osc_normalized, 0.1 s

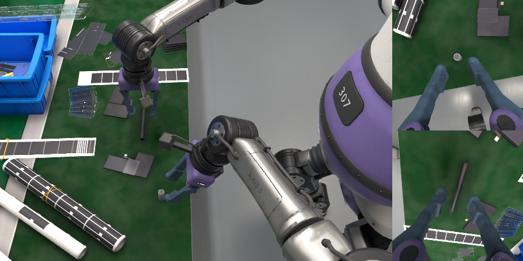R 631 -55 808, 0 0 -100, 100 0 0, 36. L 552 161 808, 50 0 -87, 0 -100 0, 36. Camera 546 536 1504, -5 -60 -80, -100 3 4

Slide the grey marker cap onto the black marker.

[0.000, 0.000, 0.000, 0.000, 0.000, 0.000, 0.28, 0.000, 0.000, 0.000, 0.000, 0.000, 0.000, 0.28]
